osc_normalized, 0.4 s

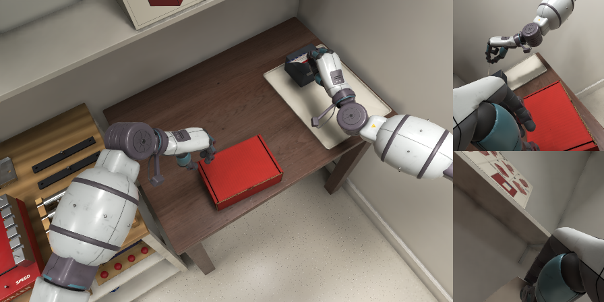R 777 -494 953, 85 -23 -48, 46 -13 88, 0, tips 22 50 152, 25 66 154, 9 55 79. L 661 -20 936, -2 -7 -100, -5 100 -7, 19, tips 22 -38 154, 30 -77 155, 5 -77 154. Base. Camera 263 86 1754, 42 -20 -89, -51 -86 -5

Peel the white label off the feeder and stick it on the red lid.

[-0.193, 0.535, 0.001, -0.024, -0.077, -0.024, 0.99, 0.000, 0.000, 0.000, 0.000, 0.000, 0.000, 0.000, 0.000, 0.000, 0.148, -0.161, -0.101, 0.000, 0.000, 0.000, 0.68, 0.000, 0.000, 0.000, 0.000, 0.000, 0.000, 0.000, 0.000, 0.000, 0.000, 0.000, 0.000]
